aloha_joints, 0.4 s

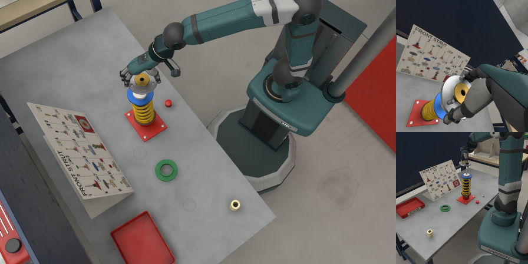R joints 43 4 107 32 0, 449 -347 373, 0 0 -100, 73 -69 0, 91, tips 16 -6 124, 21 101 125, 4 100 126. Torso joints 576. Base. Camera 825 138 1372, -33 -21 -92, -64 77 6
[0.756, 0.074, 1.868, 0.550, -0.002, 0.95, 0.016, -0.006, 0.124, 0.021, 0.101, 0.125, 0.004, 0.100, 0.126, 0.576, 0.000, 0.000, 0.000]

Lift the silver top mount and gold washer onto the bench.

[0.639, 0.027, 2.102, 0.370, -0.001, 0.80, 0.016, 0.029, 0.124, 0.020, 0.080, 0.128, 0.006, 0.089, 0.126, 0.576, 0.000, 0.000, 0.000]
